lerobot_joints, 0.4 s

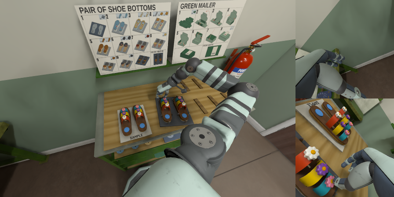R joints 72 97 118 108 67 -27 -123, 373 -403 968, 2 -2 -100, 60 80 0, 16, tips 11 21 104, 13 61 105, 5 37 63, -8 34 56. L joints 157 -10 -54 118 -50 -13 -13, 447 359 1105, 0 0 -100, -100 0 0, 81, tips 13 10 103, 18 -89 104, 3 -89 105, -11 -90 102. Torso joints 724. Base. Head -41 49. Camera 108 -49 1454, 49 -43 -76, -66 -75 0
{"right_j1.pos": 71.6, "right_j2.pos": 96.7, "right_j3.pos": 117.6, "right_j4.pos": 108.5, "right_j5.pos": 67.1, "right_j6.pos": -26.9, "right_j7.pos": -123.1, "right_grip.pos": 19, "right_thumb_x.pos": 11.1, "right_thumb_y.pos": 20.5, "right_thumb_z.pos": 104.3, "right_index_x.pos": 13.0, "right_index_y.pos": 60.8, "right_index_z.pos": 105.0, "right_middle_x.pos": 5.3, "right_middle_y.pos": 36.5, "right_middle_z.pos": 62.5, "right_ring_x.pos": -8.1, "right_ring_y.pos": 33.8, "right_ring_z.pos": 55.7, "left_j1.pos": 157.2, "left_j2.pos": -9.6, "left_j3.pos": -53.8, "left_j4.pos": 117.9, "left_j5.pos": -50.2, "left_j6.pos": -13.4, "left_j7.pos": -13.3, "left_grip.pos": 100, "left_thumb_x.pos": 12.6, "left_thumb_y.pos": 10.3, "left_thumb_z.pos": 103.3, "left_index_x.pos": 17.8, "left_index_y.pos": -89.0, "left_index_z.pos": 104.3, "left_middle_x.pos": 3.4, "left_middle_y.pos": -89.5, "left_middle_z.pos": 105.3, "left_ring_x.pos": -10.6, "left_ring_y.pos": -90.1, "left_ring_z.pos": 102.1, "t1.pos": 724.0, "forward.pos": 0.0, "left.pos": 0.0, "turn_left.pos": 0.0, "pan.pos": -41.2, "tilt.pos": 49.2}

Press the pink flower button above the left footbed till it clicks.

{"right_j1.pos": 74.7, "right_j2.pos": 99.3, "right_j3.pos": 118.9, "right_j4.pos": 113.5, "right_j5.pos": 69.0, "right_j6.pos": -28.5, "right_j7.pos": -119.0, "right_grip.pos": 28, "right_thumb_x.pos": 13.9, "right_thumb_y.pos": 15.0, "right_thumb_z.pos": 104.8, "right_index_x.pos": 12.9, "right_index_y.pos": 60.9, "right_index_z.pos": 105.0, "right_middle_x.pos": 5.0, "right_middle_y.pos": 36.5, "right_middle_z.pos": 63.3, "right_ring_x.pos": -7.9, "right_ring_y.pos": 33.8, "right_ring_z.pos": 56.0, "left_j1.pos": 157.5, "left_j2.pos": -9.6, "left_j3.pos": -54.0, "left_j4.pos": 118.1, "left_j5.pos": -50.3, "left_j6.pos": -13.5, "left_j7.pos": -13.6, "left_grip.pos": 100, "left_thumb_x.pos": 12.6, "left_thumb_y.pos": 10.3, "left_thumb_z.pos": 103.3, "left_index_x.pos": 17.8, "left_index_y.pos": -89.0, "left_index_z.pos": 104.3, "left_middle_x.pos": 3.4, "left_middle_y.pos": -89.5, "left_middle_z.pos": 105.3, "left_ring_x.pos": -10.6, "left_ring_y.pos": -90.1, "left_ring_z.pos": 102.1, "t1.pos": 723.7, "forward.pos": 0.0, "left.pos": 0.0, "turn_left.pos": 0.0, "pan.pos": -41.2, "tilt.pos": 49.2}
